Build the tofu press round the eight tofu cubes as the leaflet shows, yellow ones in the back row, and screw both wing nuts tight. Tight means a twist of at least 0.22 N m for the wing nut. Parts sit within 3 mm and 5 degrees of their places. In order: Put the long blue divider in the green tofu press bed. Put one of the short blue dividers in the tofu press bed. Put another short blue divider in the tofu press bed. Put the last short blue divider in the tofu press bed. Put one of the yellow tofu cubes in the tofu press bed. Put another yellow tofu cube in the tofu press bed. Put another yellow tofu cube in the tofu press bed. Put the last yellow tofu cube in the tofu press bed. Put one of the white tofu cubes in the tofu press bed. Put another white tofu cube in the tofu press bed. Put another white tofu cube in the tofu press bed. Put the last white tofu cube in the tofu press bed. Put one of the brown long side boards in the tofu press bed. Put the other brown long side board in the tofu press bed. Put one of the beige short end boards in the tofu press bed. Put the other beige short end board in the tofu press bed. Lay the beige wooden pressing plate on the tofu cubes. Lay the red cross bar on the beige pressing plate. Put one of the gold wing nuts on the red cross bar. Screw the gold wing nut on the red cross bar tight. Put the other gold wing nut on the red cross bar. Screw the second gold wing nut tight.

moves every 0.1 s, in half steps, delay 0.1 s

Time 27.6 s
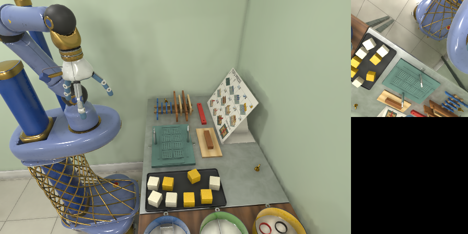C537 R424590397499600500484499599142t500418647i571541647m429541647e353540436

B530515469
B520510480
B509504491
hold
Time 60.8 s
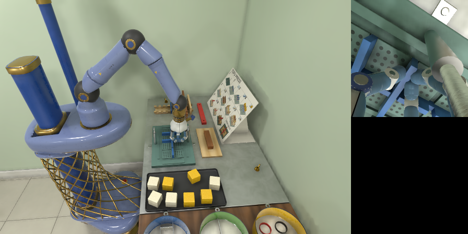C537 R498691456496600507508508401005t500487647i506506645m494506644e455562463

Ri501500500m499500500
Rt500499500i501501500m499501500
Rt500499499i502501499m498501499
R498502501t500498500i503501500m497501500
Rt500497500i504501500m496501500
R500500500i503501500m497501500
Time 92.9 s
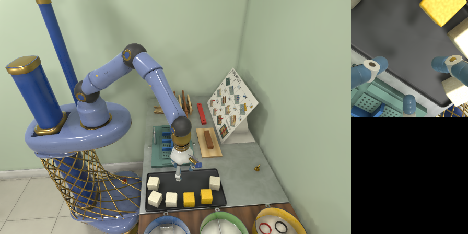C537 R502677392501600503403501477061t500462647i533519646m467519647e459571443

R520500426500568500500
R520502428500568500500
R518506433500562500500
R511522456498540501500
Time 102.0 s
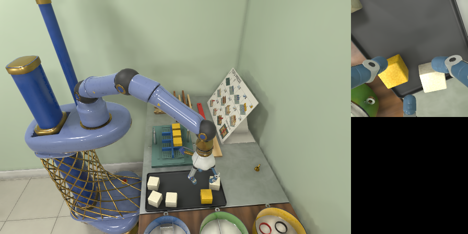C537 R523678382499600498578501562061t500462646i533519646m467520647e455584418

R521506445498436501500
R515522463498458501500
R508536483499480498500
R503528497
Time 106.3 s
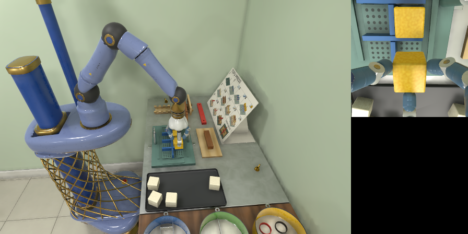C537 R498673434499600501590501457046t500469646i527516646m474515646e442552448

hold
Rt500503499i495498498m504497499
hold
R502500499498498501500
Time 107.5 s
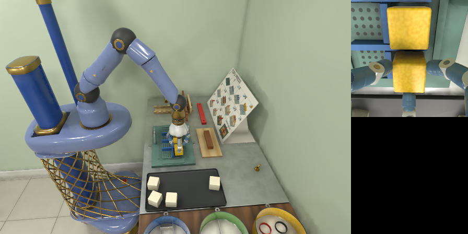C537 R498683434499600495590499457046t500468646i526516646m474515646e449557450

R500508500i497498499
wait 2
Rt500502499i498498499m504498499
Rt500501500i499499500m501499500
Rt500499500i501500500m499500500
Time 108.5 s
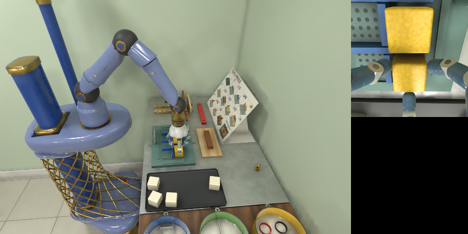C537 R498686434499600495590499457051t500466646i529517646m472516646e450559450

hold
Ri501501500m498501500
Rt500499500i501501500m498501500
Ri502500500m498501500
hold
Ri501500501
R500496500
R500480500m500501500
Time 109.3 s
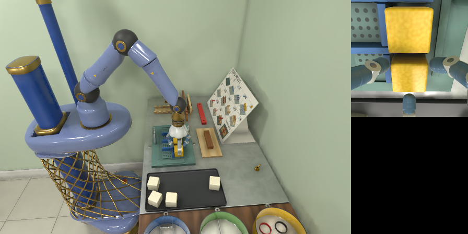C537 R498686434499600495590499457056t500464646i532518646m469518646e450559450

R497462497t500498501i502501500m498502501
R481460474502504499500
R465470445502510499500t500498500
R450484420502512499500m499500500
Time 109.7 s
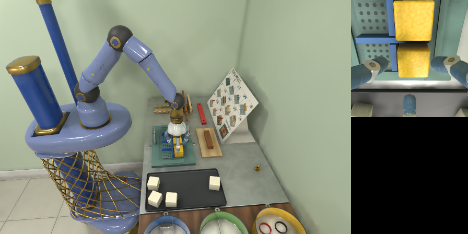C537 R495679431499600496590499456060t500462647i533519647m467519647e446555449

R443494410502514501500
R439498404502514501500
R437500403502514499500
R438500405502514499500
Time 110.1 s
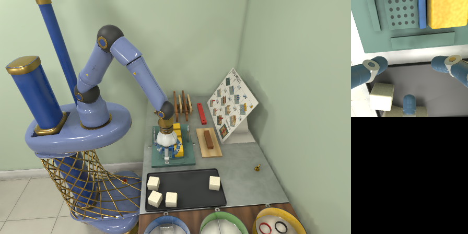C537 R484678413499600498585500447061t500462646i533519647m467519647e440552440

R440500406502516501500
R443502412502514501500
R453508424502512499500
R469522454
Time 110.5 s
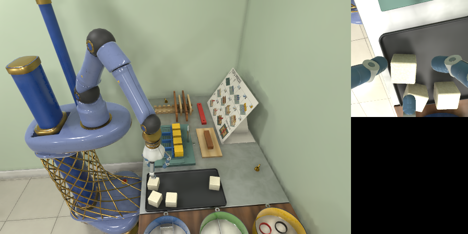C537 R472678394499600500579501439061t500462646i533519647m467519647e434553430

R489534482
R499524498
hold
hold
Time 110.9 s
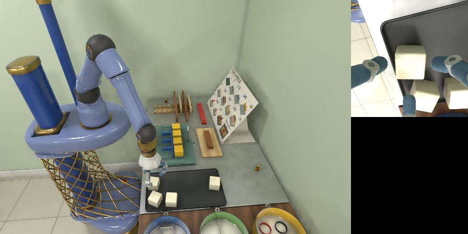C537 R469683390499600501578501437061t500462646i533519647m467519647e434556425

R500500500
R502504499
R502516499500502500500
R504528499
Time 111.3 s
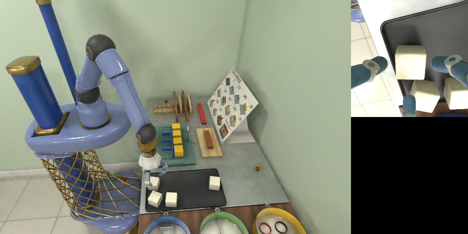C537 R469684390499600500578501437061t500462646i533519647m467519647e435556425

R504534499
R502532499
R499520502
hold
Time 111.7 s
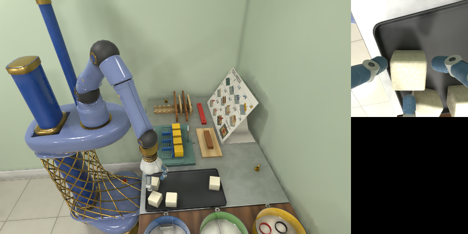C537 R470690390499600501577501437061t500462646i533519647m467519647e438560422

hold
Rt500502500i497499500m503499500
Rt500508500i492496500m508496500
Rt500503500i498499499m502499499
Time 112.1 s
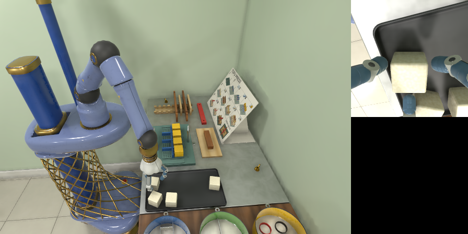C537 R469691390499600500577501437061t500462646i533519647m467519647e438560422

Rt500504499i494496498m506496498
Rt500504499i494496498m506496498
hold
hold
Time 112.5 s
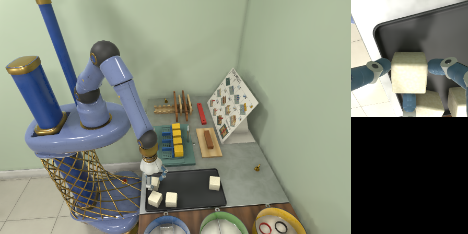C537 R469691390499600500577501437048t500466646i528517646m473515645e438560422

Rt500504499
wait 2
R500476500
R500450500
R500420500
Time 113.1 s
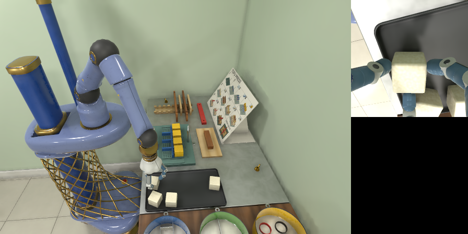C537 R470688390499600500577501437047t500467646i527516646m474515646e437559422

R500404500
R502394506500504500500
R502394516501508502500
R504406540501518502500
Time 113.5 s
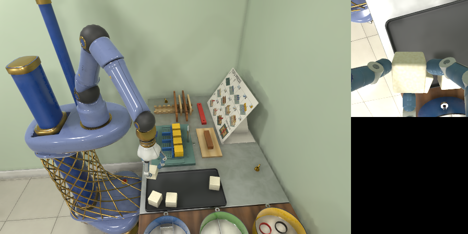C537 R470668391500600500576500435047t500467646i527516646m473515646e429550430

R509426566501528502500
R512456592502538499500
R511480605502544499500
R512494608502546501500
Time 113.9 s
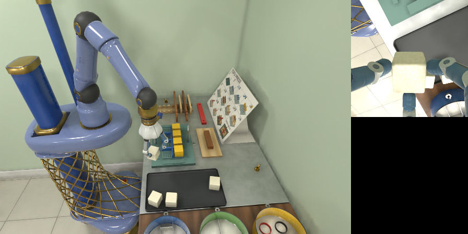C537 R471655406500600500560500420047t500467646i527516646m474515646e422542443

R513498610502546501500
R512498608502548501500
R512498608502548499500
R512500608502548499500
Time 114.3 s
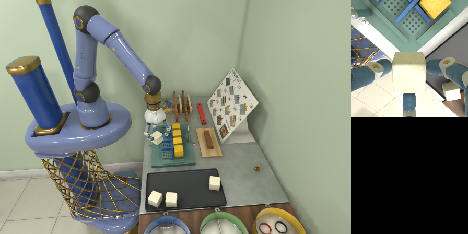C537 R474654428499600500530501404047t500467646i527516646m474515646e418539452

R512500608502548499500
R514498608502548499500
R512498608502548499500
R512500608502548501500
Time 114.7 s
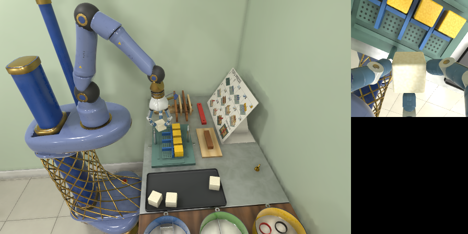C537 R477654451500600500496500400047t500467646i527516646m474515646e417538459

R512502608502546501500
R513518602502544499500m504497498
R511538588502540499500i496499499
R507566556502526499500
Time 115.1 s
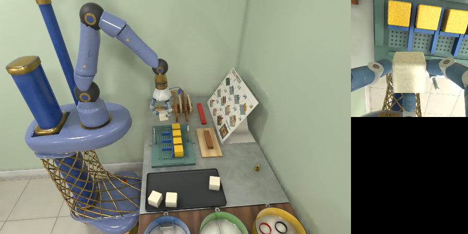C537 R479657472500600500464500407046t500467646i527516646m474514646e419538466

R503584526e563528512
R500578506i497498499m503498499
R499558498501502498500i497497499
R499530496
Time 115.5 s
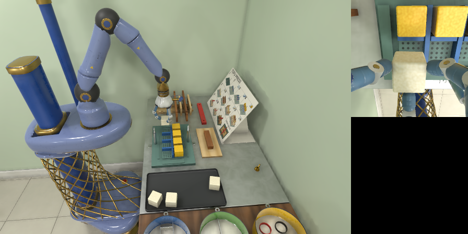C537 R480672478499600500457500410046t500468646i526516646m474514645e431544470

hold
hold
hold
R500510500500496500500
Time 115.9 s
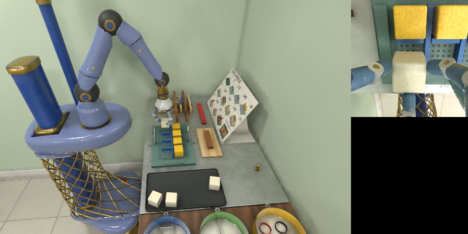C537 R480675478500600501456501410046t500468646i527516646m474514645e433545470

R500522500i497497499
R500532500m503499499
R500534500500498500500
R499534498m503499500
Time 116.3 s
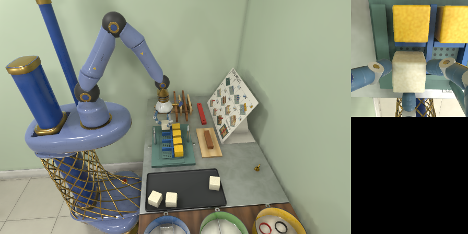C537 R480680478500600501458501409046t500468646i527516646m475514645e437547470

R499530498
R500522500
R500516500
R500508500
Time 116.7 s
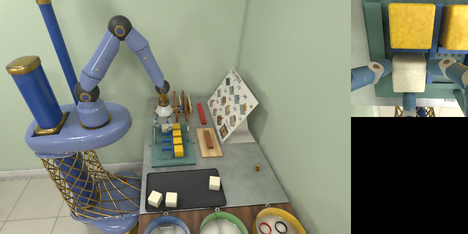C537 R480685478500600501458501409046t500468646i527515646m475514646e442551471

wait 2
Rt500501500i499499500m501499500
Rt500499500i499500500m500500501
Ri501501500m499501500
Rt500498500i502501500m498501500
Rt500498500i503501500
Rt500498500m498501500
hold
Ri501501500m497502500
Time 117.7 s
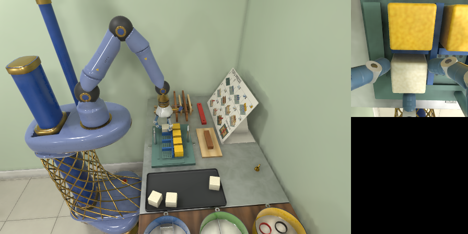C537 R480686478500600501458501409052t500464646i530517646m472515646e442551471

Ri501501500m497502500
Ri502501500
Rm498502501
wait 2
R500476500
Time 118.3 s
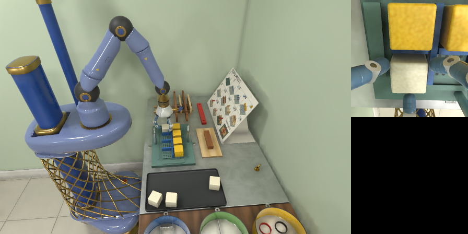C537 R480686478500600501458501409056t500464646i531518646m469518647e442551471

R500450500
R498422499
R498406494499502502500t500497501i502501501m498501500
R499406471499504502500
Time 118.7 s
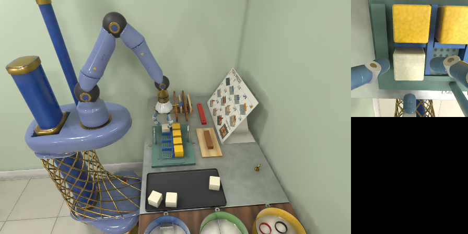C537 R480677478501600501458501409056t500464646i532518646m469518647e435546470

R497418443501508502500
R495450410501512502500t500499500
R493480388501516502500
R492496378500518500500
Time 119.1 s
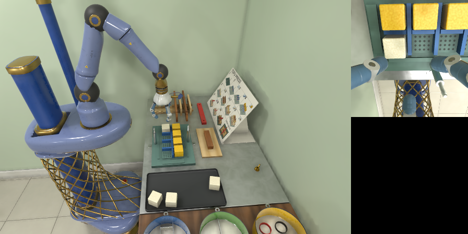C537 R479661467500600501454501411061t500461647i533519647m467519647e422540465

R492500376500518500500
R492500376498516501500
R492500376499518502500
R491500374499518502500
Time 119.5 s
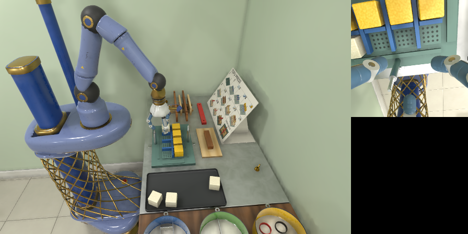C537 R477661442500600502443502418061t500461647i533519647m467519647e423540458

R491500374498518501500e516512452
R492500376498518501500
R492500376498518501500
R492500378498516501500
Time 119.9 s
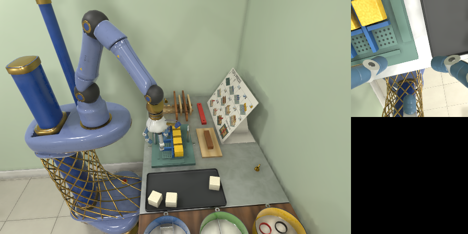C537 R476661419499600502434501425061t500461647i533519647m467519647e427543448

R492500376498516501500
R492500376498518501500
R492504378498518499500
R494526392498516499500
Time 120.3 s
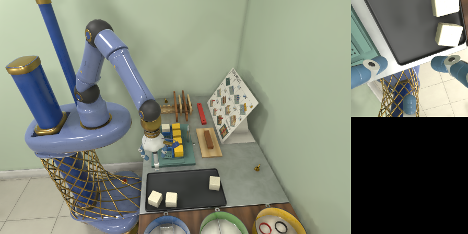C537 R474661390499600502424500435061t500461647i533519647m467519647e432548437

R493552411498512501500
R496578447
R498592478498502499500
R501580498
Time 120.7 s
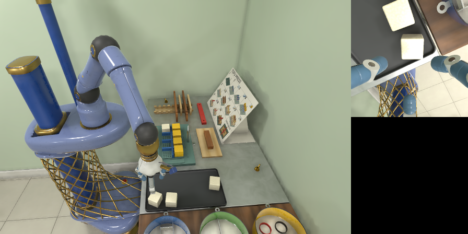C537 R473670371498600502419500442061t500461647i533519647m467519647e438559425

R501558502
R501532504
hold
hold
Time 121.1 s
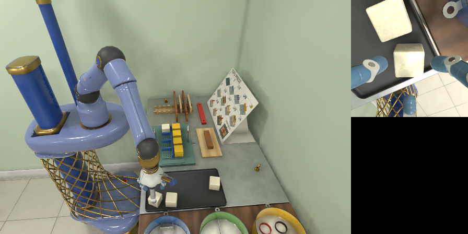C537 R473683371499600502419500442061t500461647i533519647m467519647e442565421

hold
hold
R502514499
R502530499498498501500
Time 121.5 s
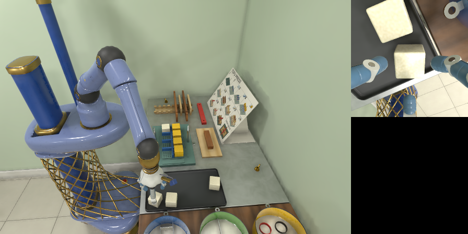C537 R473683371499600501419500442061t500461647i533519647m467519647e442565421

R502536499e507518486
R500530500
R499518498
hold
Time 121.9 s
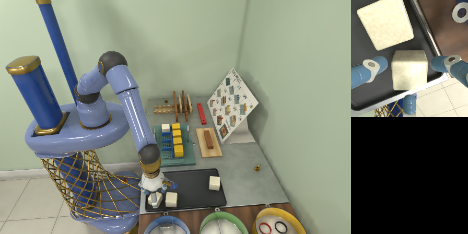C537 R473690371499600500419499441061t500461647i533519647m467519647e444568418

hold
Rt500503500i497499500m503498500
Rt500509500i495497500m508495500
Rt500511500m506496500
Rt500505500i495497500m505497500
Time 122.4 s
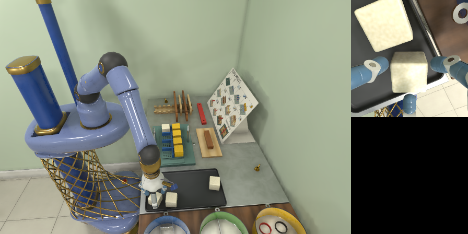C537 R473691371499600500419499441056t500464647i531518647m469518647e444569418

Ri497498499m502499499
Rt500504498i493495498m506496498
Rt500506498i492495497m507496497
hold
Rm506497498
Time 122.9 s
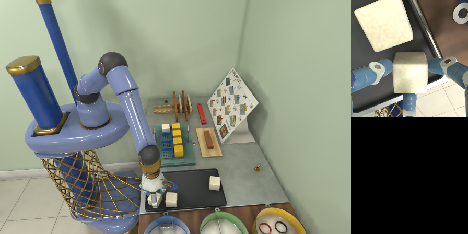C537 R473691371499600500419499441047t500469647i529517647m473515646e444569418

Ri494496498
hold
R500494500
R500476500
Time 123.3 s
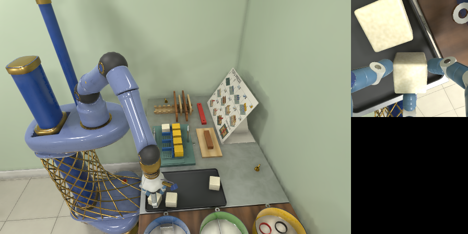C537 R473691371499600500419499441047t500469647i528516646m474515646e444569418

R500452500
R501426502
R500408506500498500500
R501406527500496500500
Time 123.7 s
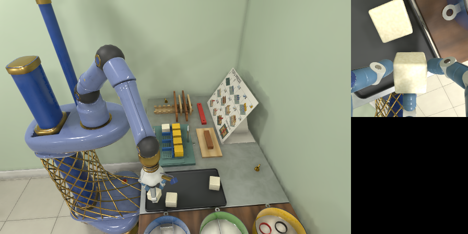C537 R473679371499600500419499441046t500470647i528516646m474515646e441564421

R504420553500492500500
R506450579501488502500
R509478597502486501500
R510496607502484501500
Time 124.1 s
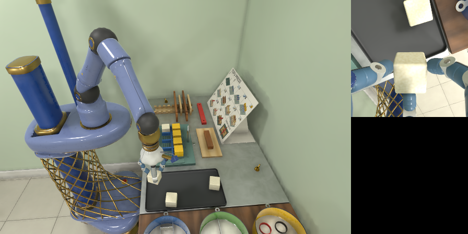C537 R474665383499600500423499436046t500470646i528516646m474515646e435553432

R510500609501484502500
R510500609501484502500
R510498607502484499500i494498498
R508498608502484499500
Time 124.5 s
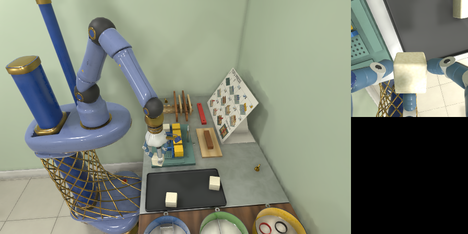C537 R476665406499600500431499428046t500470646i528516646m474515646e433547443

R508498608502484499500
R510500607500484500500
R510500607501484502500e486490533
R510498607502484501500e487492530
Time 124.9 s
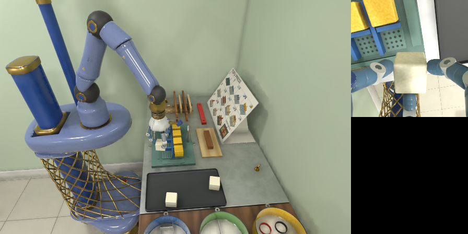C537 R478665425500600499439499421046t500470646i527516646m474515646e429543453

R509498605502484499500e492494533
R508500608502484499500e495494535
R509502605500486500500
R508518591500486500500
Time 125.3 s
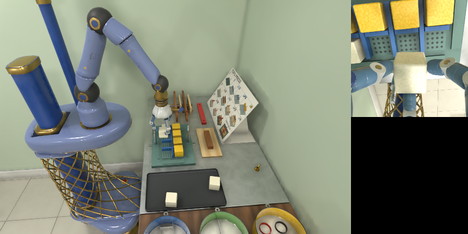C537 R480665450499600499450499414046t500470646i527516646m474515646e427542460

R507534573502488499500
R503544541
R502542514
R500528500
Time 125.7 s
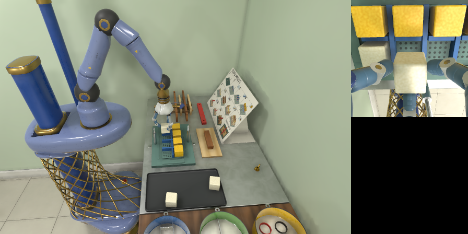C537 R481672463499600499455499411046t500470646i527516646m474515646e432544465

hold
R498500501500500500500
hold
hold
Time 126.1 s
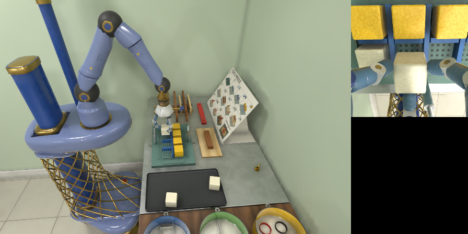C537 R481675463499600499455499411046t500470646i527516646m474515646e434545465

R501510498502502501500
R504520499502504501500
R504530499i496497499
R501534502
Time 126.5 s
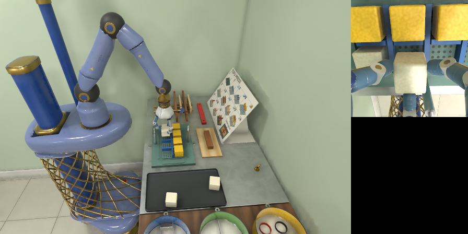C537 R481678462499600501454500411046t500470646i527516646m474515646e437547465

R498534501
R500530500
R500522500
R500514500
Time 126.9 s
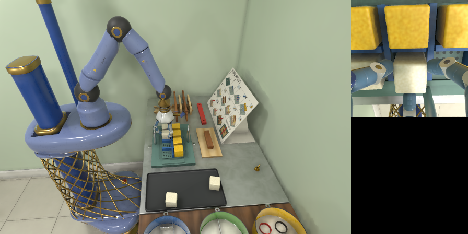C537 R481685463499600500454500411046t500470646i528516646m474515646e442550465

R498508499
hold
R500500500
hold
Rt500503499i496498499m503498499
Rt500501500i499499500m501499500
Rt500499500i501500500m499500500
Rt500498500i501501500m499501500
Ri501501500
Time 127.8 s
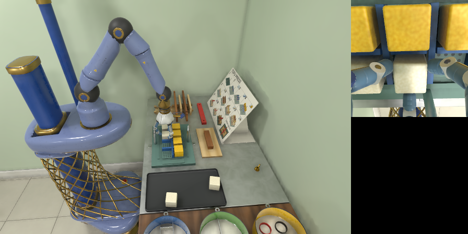C537 R481686463499600500454500411048t500469647i529517646m473515646e444552465

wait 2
R500478500
R503458495t500498500i503501500m498501500
R519456472500502500500t500493500i506503500m494503500
R541468446500504500500t500494500i504502500
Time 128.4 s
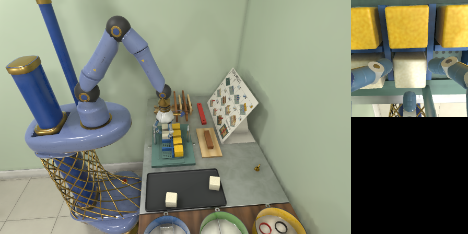C537 R481682462499600500454500411050t500467647i529517646m473516646e440549465

R559482424500506500500
R566494412500508500500
R569500407498508501500e538532455
R572500406498508499500
